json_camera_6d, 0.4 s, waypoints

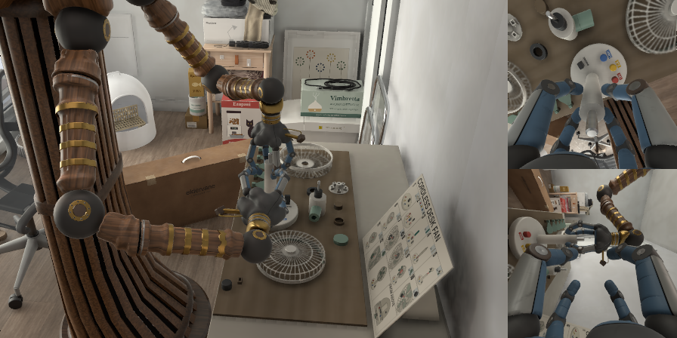R 33 43 1532, 10 -51 85, 71 -57 -43, 80, tips 0 -50 179, 50 0 179, 0 50 178, -50 0 179. L 56 -1 1792, 1 86 52, 24 50 -83, 54, tips 0 37 179, 37 0 179, 0 -37 179, -37 0 179. Base. Camera 1886, 0 -86 -52
{"right": {"position": [0.033, 0.043, 1.532], "rotation": [-0.702, -0.645, -0.304, 0.705, -0.567, -0.427], "gripper": 0.080, "thumb": [0.000, -0.050, 0.179], "index": [0.050, 0.000, 0.179], "middle": [0.000, 0.050, 0.178], "ring": [-0.050, 0.000, 0.179]}, "left": {"position": [0.056, -0.001, 1.792], "rotation": [0.971, -0.130, 0.200, 0.238, 0.499, -0.833], "gripper": 0.054, "thumb": [0.000, 0.037, 0.179], "index": [0.037, 0.000, 0.179], "middle": [0.000, -0.037, 0.179], "ring": [-0.037, 0.000, 0.179]}, "base": [0.000, 0.000, 0.000]}

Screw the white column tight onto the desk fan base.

{"right": {"position": [0.033, 0.043, 1.532], "rotation": [-0.702, -0.645, -0.304, 0.705, -0.567, -0.427], "gripper": 0.080, "thumb": [0.000, -0.049, 0.179], "index": [0.050, 0.000, 0.179], "middle": [0.000, 0.050, 0.178], "ring": [-0.050, 0.000, 0.179]}, "left": {"position": [0.056, -0.001, 1.792], "rotation": [0.973, -0.128, 0.193, 0.231, 0.501, -0.834], "gripper": 0.042, "thumb": [0.000, 0.031, 0.179], "index": [0.032, 0.000, 0.179], "middle": [0.000, -0.032, 0.179], "ring": [-0.033, 0.000, 0.179]}, "base": [0.000, 0.000, 0.000]}
